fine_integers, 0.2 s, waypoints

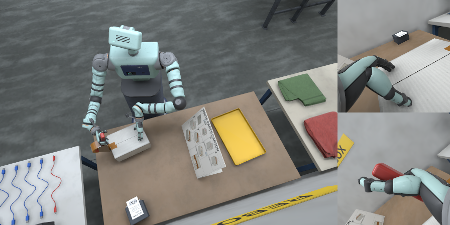R 584 -131 318, 12 99 5, 99 -11 -6, 13, tips 73 7 84, 15 31 60, 3 34 58. L 483 -8 128, 23 -35 -91, -90 -44 -6, 78, tips 13 6 104, 18 -84 105, 4 -85 105. Base. Camera 957 247 1480, -43 -2 -90, 1 100 -2
58437,-13114,31780,-12794,-10708,-12737,1287,7319,689,8439,1519,3076,5972,336,3396,5777,48317,-840,12772,24620,-15515,5736,7841,1275,629,10391,1818,-8413,10540,370,-8532,10514,0,0,0

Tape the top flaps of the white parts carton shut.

57511,-10618,32462,-13244,-11130,-12684,1232,7357,1010,8452,1753,3524,5184,426,3632,5429,48314,-878,12150,24549,-15439,5609,7795,1208,585,10369,1812,-8409,10542,236,-8414,10598,2,0,5
